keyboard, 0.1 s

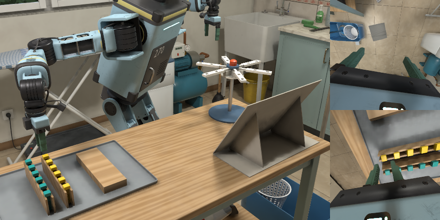R -431 650 1108, 0 100 -1, 56 0 -83, 32. L 277 532 2182, 0 100 0, -41 0 91, 110. Base. Camera 770, 0 42 91, 100 0 0

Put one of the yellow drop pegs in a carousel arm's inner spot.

R> f1
